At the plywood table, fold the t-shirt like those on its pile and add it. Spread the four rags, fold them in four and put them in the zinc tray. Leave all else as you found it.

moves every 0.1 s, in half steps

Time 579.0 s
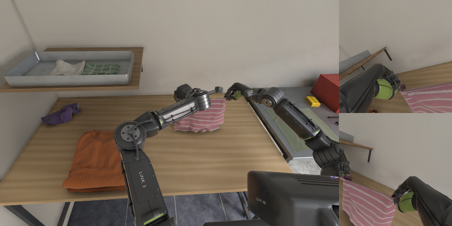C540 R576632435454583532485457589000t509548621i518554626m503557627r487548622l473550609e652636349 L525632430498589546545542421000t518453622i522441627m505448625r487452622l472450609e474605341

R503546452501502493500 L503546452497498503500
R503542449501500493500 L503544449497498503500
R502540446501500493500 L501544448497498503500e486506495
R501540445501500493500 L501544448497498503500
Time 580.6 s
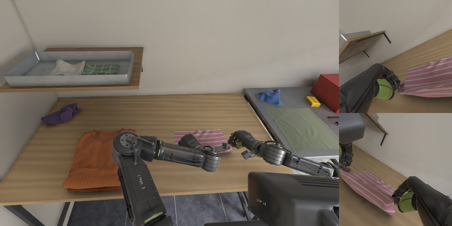C540 R579671392472589535479459589000t509548621i518554626m503557626r487548622l473550609e670653331 L527671387489591541545541421000t518453622i522441627m505448624r487452622l472450609e470618343

R500540457500500494500 L502540459496498502500e516506509
R501536463498500493500 L502536464496498502500e519496509
R501534466498500493500 L501534466496498502500e519502509
R501532466498500493500 L501534466496500502500e519512509
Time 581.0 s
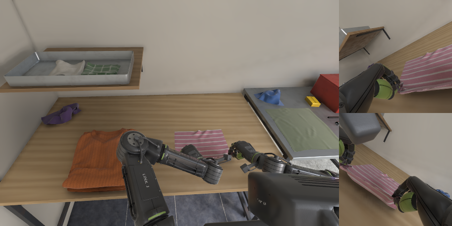C540 R579679384476591535478460589000t509549621i518554626m503557626r487548622l473550609e671656328 L528680379487592538546540420000t518453622i522441627m505448624r487452622l472450609e474619345

R501534466497502492500 L501536466493500502500e522510509
R500534467497502492500 L501534469494498500500e522500509
R499528475497500495500 L500528476494498500500e516504506
R500518482498500496500 L500520482e509506505
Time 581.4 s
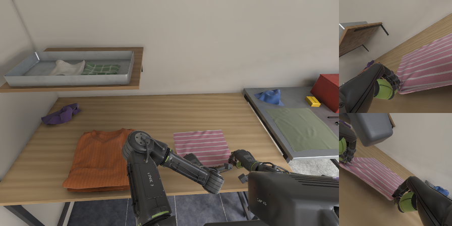C540 R580687378481593533477463590000t509549621i518554626m503557626r487548622l473550609e670660327 L528687373486593534546537419000t518453622i522441627m505448624r487452622l472450609e478621347

R499508489 L498508490497500500500e504504501
R498502496499500499500 L498502496e500502500
hold
hold
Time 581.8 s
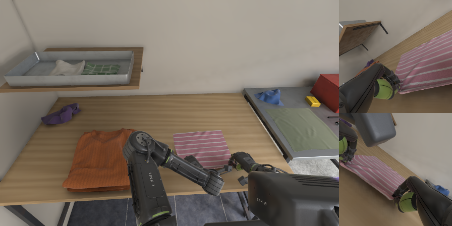C540 R580688377482593532476464590000t509549621i518554626m503557626r487548622l473550609e670660327 L528689372486593533546536419000t518453622i522441627m505448624r487452622l472450609e478621347

L496498499500498500500
L491498498500496500500
R500500497 L486496495500496500500
L483496495499496501500
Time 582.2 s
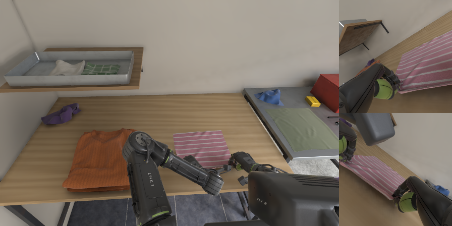C540 R580688377482593532476464590000t509549621i518554626m503557626r487548622l473550609e670660327 L527689372486593533548536420000t518453622i522441627m505449625r487452622l472450609e478622347

R500500497 L480496496
R501498496 L481496494
Rt508513494i502487494m501492496r500503500l499502500 L483496493t500485493i498517494m500503498r500498500l500498501
R504498496499502499500t506498501i503497498m501498498r500507500l499507500 L483494493500502500500t498501500i498507497m500496500r500493500l499494501
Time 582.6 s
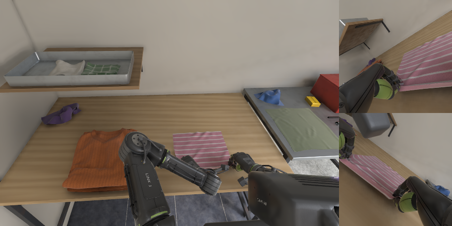C540 R579688376482593532476464590000t510548621i519554626m503557627r487549621l473551609e670661327 L524688371485593532548535420000t519454622i522441627m505449624r487451622l472449609e475621346

R504496496t505486504i502505500m501503499r500508500l499510500 L484494494t497512502i498499498m499491501r500492499l500489500
R504494496499500499500t505485504i500505500r500510500l500508500 L486496495497504500500t496512502r500490500l500492500
R504494496499500499500t503483502i500508499m500507499r500508500l501507500 L488494495497506500500t496515502i500493500m500490501r500492500l501492500
R501494496499500499500t501492501i500505500m500504500r500507500l501506500 L491492495497506500500t498509501r500492500l500493500
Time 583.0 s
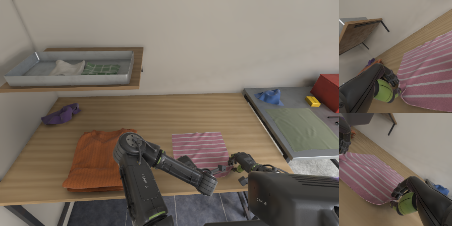C540 R580688376483594531477466591013t516533625i521561625m504561625r487560621l472561609e670660327 L521687370486594531546534418013t515467624i521439625m504439625r487440621l472439610e471620344

R501492496497502497500t500494500i500505500m500505500r500507500l500507500 L491492495497506500500t500506500i500495500m500495500r500493500l500493500
R502490494t499496499i500505500m500505500r500507500l500507500 L491492495496506502500t500504500i500496500m500496500r500494500l500494500
R502488494498502496500t499496500i500505500m500505500l500505500 L490490496496508502500i500496500m500496500r500495500l500495500
R504486498497504495500t499496500i500504500m500505500r500504500l500505500 L490486496496510502500t500505500i500495500m500495500r500495500l500495500
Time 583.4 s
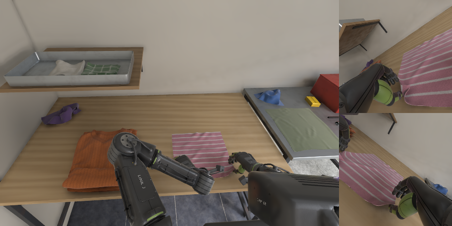C540 R581687375486594530477468592026t515526624i521567625m504567625r487568621l473570609e670659328 L520686370487595529542532415026t515474625i521433625m504433625r487432621l472430610e467617342

R503478500495504493500t500496500i500504500m500504500r500504500l500504500 L487480499494514500500i500496500m500496500l500496500
R504472504494506492500t500496500i500505500m500505500r500505500l500505500 L486474501493516499500t500505500i500496500m500496500r500496500l500496500
R503466511492506491500m500503500e483474531 L485468505490518496500i500497500m500497500l500497500e452466457
R504462517491508492500t500496500i500504500m500504500r500504500l500504500e482470532 L485464511488518495500t500504500i500496500m500496500r500496500l500496500
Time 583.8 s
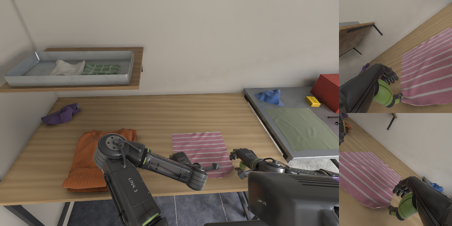C540 R582681376492596526479473594037t515522624i521573625m504573625r487573621l473575609e667655333 L517681370491596525532527409036t514479624i521428625m504428625r487427621l472425610e459612335

R501464525488508492500 L490466520488522495500
R497470537485508492500t500496500i500503500m500503500r500503500l500503500 L495472530486524495500t501504500i500496500m500496500r500496500l500496500
R493478550486508495500m500502500 L498478547486520495500
R491486559487508497500t500497500i500502500m500502500r500502500l500502500 L502482558487518497500i500498500m500498500r500498500l500498500
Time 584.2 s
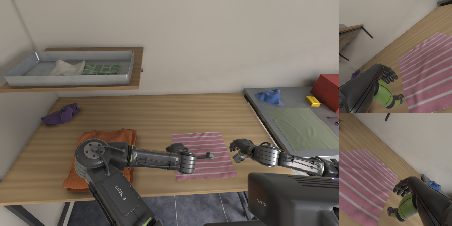C540 R582675384498599516484484597044t515517624i521576625m504576625r487577621l472579609e661650340 L516675377497599516517516403045t515483624i521423625m504423625r487423621l472421610e450608326

R490490563489506498500m500502500l500502500 L505490561489516498500i500499500m500499500r500499500
R491492561490506499500i500502500r500502500 L505492558491512498500t500501500i500499500m500499500r500499500l500499500e512492508
R492494549493504499500i500501500r500501500 L504494547493510499500e515492510
R494498534496502499500 L505494534496508499500
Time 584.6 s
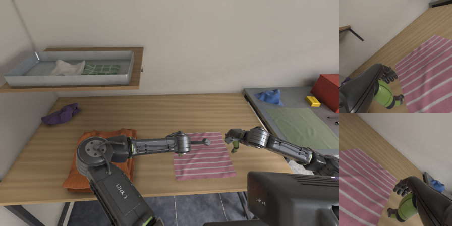C540 R580674396499600507488493599048t515516624i521578625m504578625r487579621l472581609e654649345 L517674389499600508508508401047t515484624i521422625m504422625r487422621l472420610e452607327

R495498517499502501500 L502496515t500501500
L500498503
hold
hold
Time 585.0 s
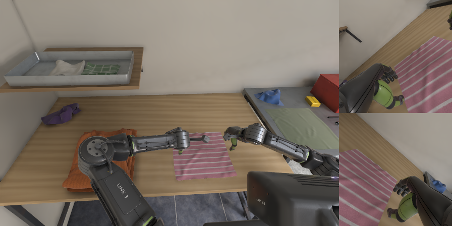C540 R579674399499600507489493599048t515516624i521578625m504578625r487579621l472581609e653648346 L517674391500600507506507400048t515485624i521422625m504422625r487422621l472420610e452608328

R501498499
hold
R501498499
R503498500
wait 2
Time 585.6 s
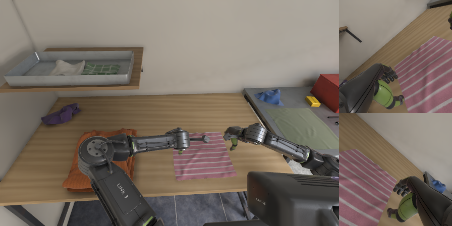C540 R580674399499600507489493599048t515516624i521578625m504578625r487579621l472581609e653648346 L517674391500600507506507400048t515485624i521422625m504422625r487422621l472420610e452608328

hold
R497510503499502499500 L499510504499500501500
R493522507496502499500 L499524510496502502500
R490538515494504500500 L499540516494502500500
R487548518494504500500 L500550518493502499500
